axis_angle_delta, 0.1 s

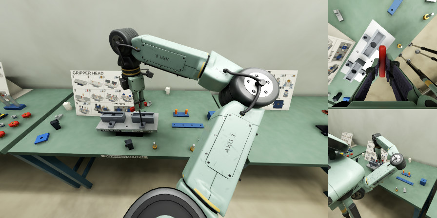R 622 127 229, 0 0 -100, -80 -61 0, 15. Base. Head 1 41. Camera 241 2 538, 76 2 -65, 2 -100 0

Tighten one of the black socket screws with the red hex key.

position: 0.0 0.0 0.0; rotation: 0.00 0.00 -1.00 25.6; gripper: 0.0
base: 0.0 0.0 0.0
